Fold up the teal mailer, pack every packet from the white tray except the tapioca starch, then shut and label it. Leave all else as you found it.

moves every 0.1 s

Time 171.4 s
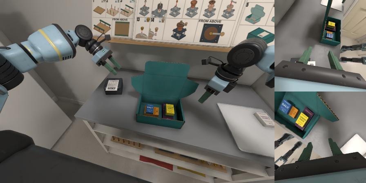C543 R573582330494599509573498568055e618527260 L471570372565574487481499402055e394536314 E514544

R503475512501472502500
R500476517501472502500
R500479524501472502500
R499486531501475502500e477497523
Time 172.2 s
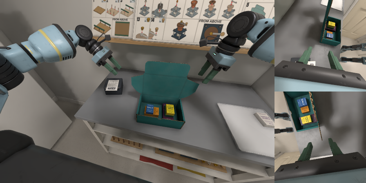C544 R574569350484599504517499598055e603526274 L471570371565574487481499402055e394536314 E514544

R501500499501500500500
hold
hold
R494514502501502500497 L511507496501500500500
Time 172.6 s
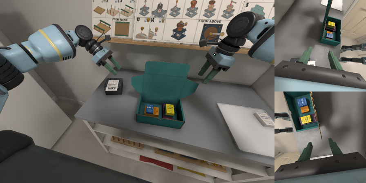C543 R574569350483599505517498598055e603526274 L471570372565574487481499402055e394536314 E514544

R488527503501504500486 L523514491502499500500
R489532503 L531519488
R492527503 L533520487502499499494
R496516501 L529520490e507505504
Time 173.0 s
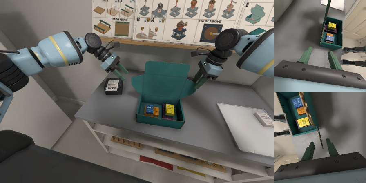C543 R570581351484598506521498598041e604532275 L482577367566575489482502402049e395539315 E514544

R498505500 L524519493501500500491e510503505
L520517495
L517516496
L510510499
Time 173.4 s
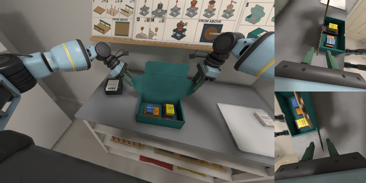C543 R569583351484598506521497598041e604533275 L492585364566575490482502402040e400541317 E514544

hold
hold
R500500500500500500460 L499499500500500500460
hold
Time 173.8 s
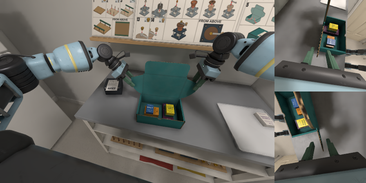C543 R570582351484598506521497598038e604533275 L492586364566575490482502402033e400541317 E514544

L500500500
hold
hold
hold
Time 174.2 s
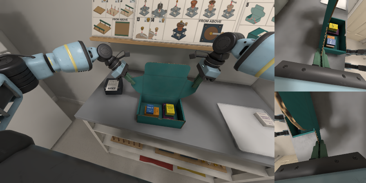C543 R570583351484598506521498598003e604533275 L492586365566575490483502402002e400541317 E514544

R500500500500502500500 L500500499500499500500
R499500497500508500500 L501500496500492500500
R498500495501515500500e508494493 L501500493500485500500
R497500493501518500500 L501500491500482499500
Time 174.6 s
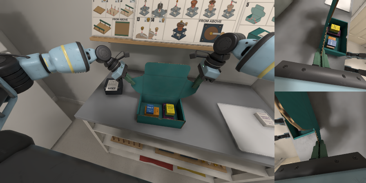C543 R569583350484598508532498595002e605532274 L492586363567574498494503400002e396540315 E514544

R496500493500519500500 L501500490499482499500e485486491
R496500494500519500500 L502500491499482500500
R495500494500519500500 L502500491499482500500
R494500494500519500500 L503500491499481500500
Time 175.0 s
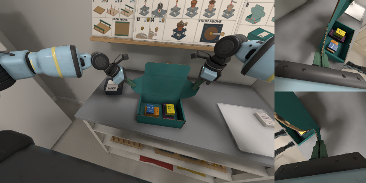C543 R568583347486598512557498582002e608530271 L492586360565574517522503402002e391533312 E514544

R494500494500519500500 L504500491499481500500
R494500495501518500500 L504501492499482500500
R494500495501518500500e502492496 L505501492500482500500
R493500495501519500500 L505501491500482500500
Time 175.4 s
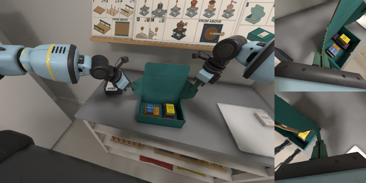C543 R565583344489598516577498564002e610528269 L494586356559573535549503413002e392526311 E514544

R493500495501519500500 L506502491499482500500
R492500496501518500500 L507502492499482500500
R492500496502518500500 L507502492500482500500
R492501495503518501500 L507503492501482499500e521502510
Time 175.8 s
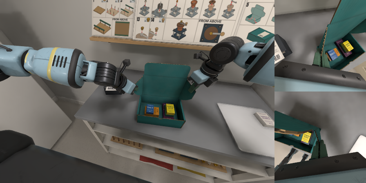C543 R563583342494598520592498540002e610527268 L496586353547572551571503430002e396527313 E514544

R491501495504518501500e500494498 L508503492502482499500e523502511
R491501496505518500500 L508503492502483498500e525502510
R491501497504518500500 L509503493502483498500
R490503496505518501500 L509505493503483498500
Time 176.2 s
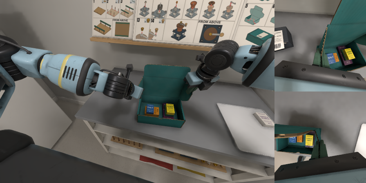C543 R559584340500597526599497513002e610525268 L498588350533568566588503452002e407528318 E514544

R491503496506517502500 L509504493504483498500
R490502496506516501500 L509504493504483497500
R490502497506516501500 L509504494504484496500e533508508
R490503496507515501500 L508505494505485496500e534506506
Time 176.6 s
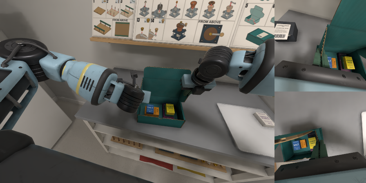C543 R556585338505594533599500486002e609524268 L501589347517561577598501478002e421531322 E514544

R491505495509513501500 L508506493506487496500
R494508493512507499500 L505509492510492496500
R495511490516502497500e506502495 L502512490515498497500
R496513488518500496500e505503496 L500514489517501497500
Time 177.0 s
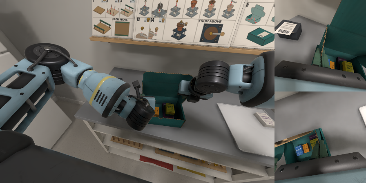C543 R554588335510586550596504473003e611524267 L502591344509546588600497492002e432536323 E514544

R496514489518499495500 L500515490517502497500
R497515490517498495500 L500515491517502498500
R497515491516498495500 L500515492516503498500e521519498
R498513493513498495500 L500513493514503499500e518515498
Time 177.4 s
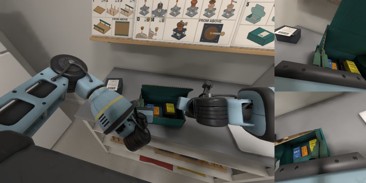C543 R553594330514569571597506475003e613530266 L502597341511520597599496489002e441545323 E514544

R498511495509497495500 L500510495510503500500e513512498
R498509497507497495500 L502511494508503500500e529496495
R498508497506498496500 L501509495507503500500e548474490
R498505499503498497500 L501505497504503501500e538476490
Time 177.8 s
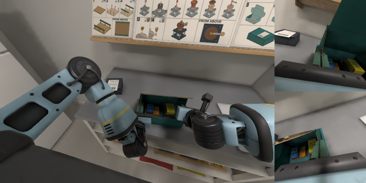C543 R553598328515557581598504479002e613535267 L501601339514505599599497487002e454543321 E514544

R499503500
hold
hold
R498501501498500498520
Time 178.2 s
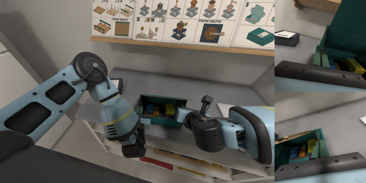C543 R553598328515556581598504479002e613536267 L501601340514504599599498486002e457540320 E514544

L502501498499501500500
R499500501499500499500
hold
R500499500
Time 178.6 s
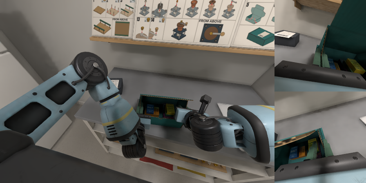C543 R553599328515557581598502480023e613536268 L501601339515504599599498486002e457540320 E514544

R499494494496500501500
R498486485489500502500
R499482479484498501503
R501482478482496500509e507469484
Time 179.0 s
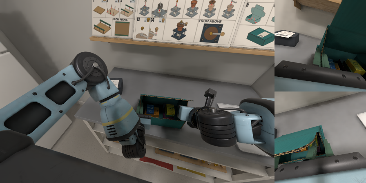C543 R552593321513570570598501481031e615530265 L501601339515504599599498485002e457540320 E514544

R510485482481491497500e512473477
R519487485481484492508e517477470 Le500500500
R524488487482480490500
R524487488482480489508
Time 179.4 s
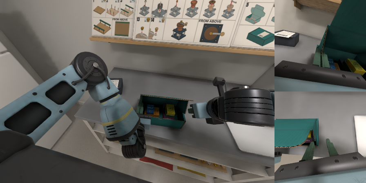C543 R560587315507585552599488506046e620519253 L501601339515504599599498485002e457540320 E514544

R520487489483479489500
R514484492484478490509
R506480497487476490500
R499477501490474491509
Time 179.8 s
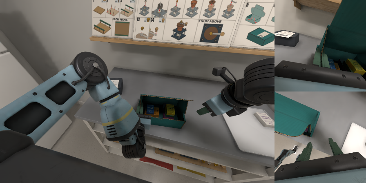C543 R564579312505593535588479543063e622514247 L501601339515504599599498485002e457540320 E514544

R492475504492473491500e490485505
R488474506492473492509e486483509
R485472508493473492500
R484474509493473492505
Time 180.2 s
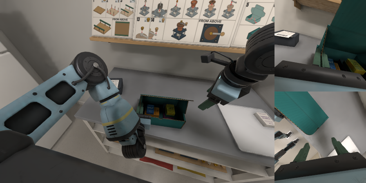C543 R559567315504596527561476576079e617508250 L501601339515504599599498485002e457540320 E514544

R480480514493475493500
R474487521494478494503
R469495528496482496500
R464503533497485497503e462500535
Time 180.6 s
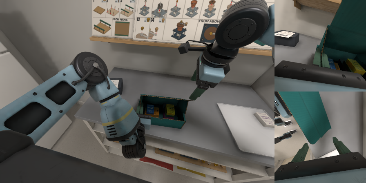C543 R547563325504598520532480592086e606506262 L501601339515504599599498485002e457540320 E514544

R465507534497487498500e461503533
R467506532497488498500e462505529
R477504523499492499500
R490502510
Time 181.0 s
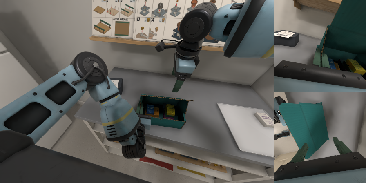C544 R536565337503598517518483597086e590507274 L501601339515504599599498485002e458540319 E514544

R499501502
R501500500500500500500
hold
hold
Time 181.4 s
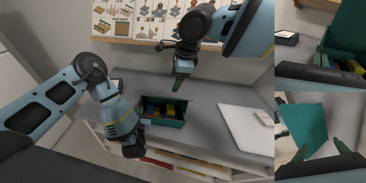C543 R536565337503598517518483597086e590507275 L501601339515504599599498485002e457540319 E514544

R500504496
R499511490
R498515486
R498516485
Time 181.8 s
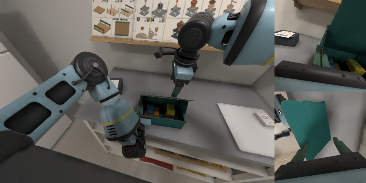C543 R535569333503598517518482597085e591508274 L501601339515504599599498485002e457540320 E514544

R498517486
R498520489500500500500
R499523493
R499525496e501507503
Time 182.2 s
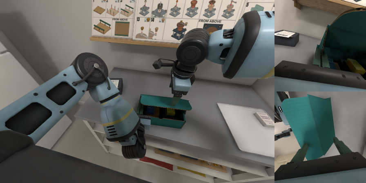C543 R534577328503599517518483597086e594511275 L501601339515504599599498485002e458541320 E514544

R500525501
R501524505501500500497
R502523509500500500500
R502522511498500500487
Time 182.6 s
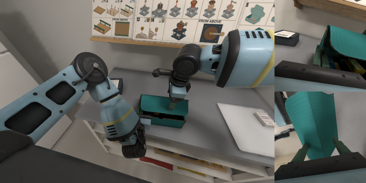C543 R534587330503599515518484597077e594515277 L501601339515505599599498485002e457540320 E514544

R502520511498500500500
R501516510501500500484
R502512509506500499500
R502507510513501498500e500494498
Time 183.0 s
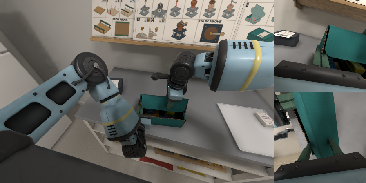C543 R535592333503598519517481597057e593519279 L501601339514505599599499486002e457540320 E514544

R502504507512501498500
R501501504
R501501503502500499500
R501501502
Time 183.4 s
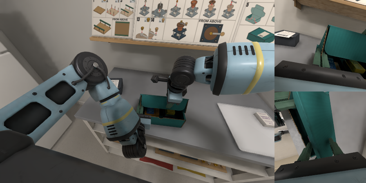C543 R535593334505596527517473595057e593517278 L501601339514505599599499486002e457540320 E514544

hold
L501501499500501499515
hold
L500500500
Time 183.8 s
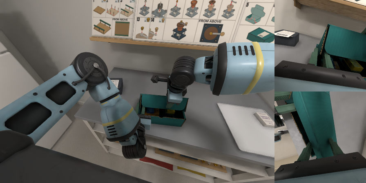C543 R535593334505596527517473595057e593517278 L502601339515505599599498485017e458540320 E514544

R501501501501500500497
R501501501501500500496 L499500499499500500500
L498500489494500501500e491500503
R500501500 L497499479488500502500e484503504
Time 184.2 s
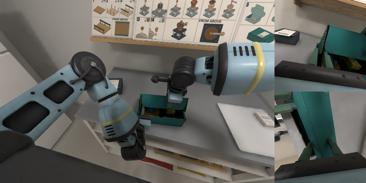C543 R535593334505596528517472594054e593517278 L501601336515511598599498485017e456540320 E514544

L496499473485500503500
L494499475485500503500
L486498485489500502500
L476497497493500501500e476489503
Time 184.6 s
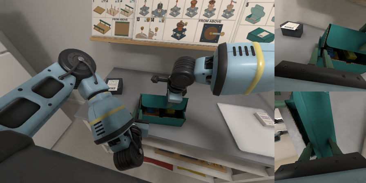C543 R535593335505596528517472594054e593517278 L496600327515530594599499485017e448539322 E514544

L472497504496500500500e473486503
R500502500501500500500 L473497508497500500509e471486502
R500507497507500499500 L478493518499500500500e467486500
R500513495513501497503 L484489530502500501518e458490500
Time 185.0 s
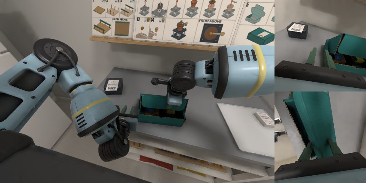C543 R535595334506594535517465592054e593517278 L486598333515533593599498485033e435533323 E514544

R499516494517501497500 L486488537504501504500e455496498
R498516495517500497500 L488489539504502509506e459498496
R498515495514499498500 L490490538502504517500e466495494
R498513495510499499505 L491492534501506523503e472491494
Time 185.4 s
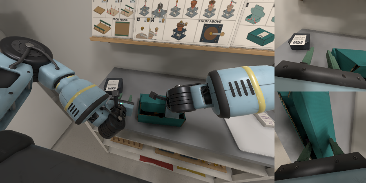C543 R535601331510583554515445582064e593517278 L481593349513531594597518481045e418531321 E514544

R499509495499500500500 L489495528501507526500e478495494
R499505494488500502507 L486498522501507527500e479499494
R499501494483500503500 L483501516501507527500e480501495
R499502493482500503507 L481505510501507527500e481505495
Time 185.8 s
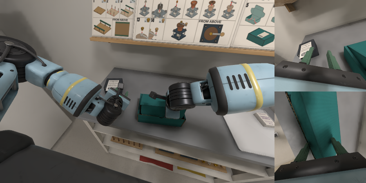C543 R534602328508591540516459590078e593517278 L474593358509534594579554472045e409529319 E514544

R498505491482500503500 L479506507501507527500e480508494
R498505491483500504500 L479503508501507527500e479506493
R498515491484500503500 L479508507500507527500e482508494
R499519493487500502500 L479505507501507527500e483506494
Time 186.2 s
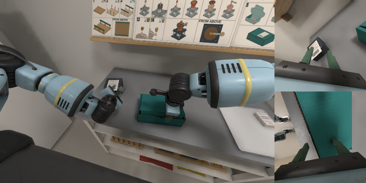C543 R534606325504598518518481597079e593521279 L466595361505535593548581467045e400533316 E514544

R499517496493500501500 L479503507502507527500e483507493
R500513498 L479505506501507527500e481510492
R500507499499500500500 L479504507501507526500e484508492
R500503499 L480506506501506525500e485509493
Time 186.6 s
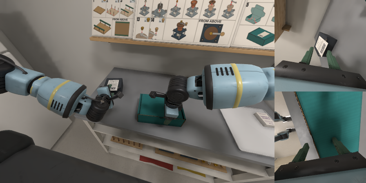C543 R533610324503599515518485597080e592524281 L456597364501534594509593466045e392536313 E514544

R500489499 L488503504501504516500e491507495
R501477500500501500500
R505475502500506501500
R509483502500511502495
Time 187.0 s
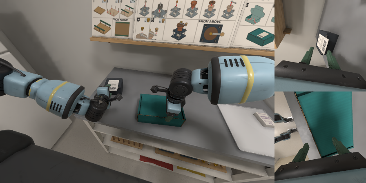C543 R535602325503599514524486596079e593521279 L454598365499534594500594466045e390538312 E514544

R512489504500515502500
R512495505500518503492
R513498505501519503500e505497496
R514498505501519503496e506496495
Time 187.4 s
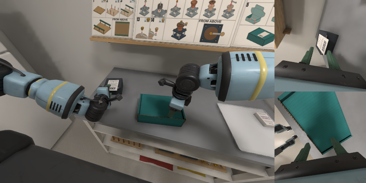C543 R540600327503599514549486586066e597519276 L454598365499534594500594466045e390538312 E514544

R514498505501519503500e508498494
R515497505501519503496e507499495
R515498505500519502500
R514499505500519502497
